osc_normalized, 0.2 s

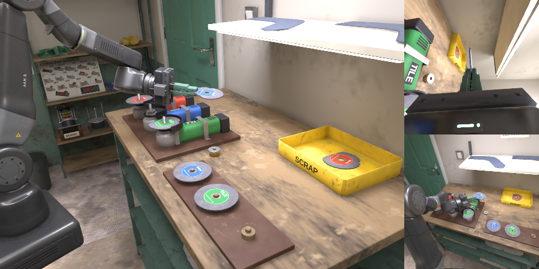R 579 -179 190, 49 -86 -13, 5 -12 99, 2. Base. Camera -54 -884 474, 62 67 -42, 71 -70 -7

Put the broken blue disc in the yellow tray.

[0.109, -0.316, -0.025, 0.113, 0.090, -0.172, 1.00, 0.000, 0.000, 0.000]
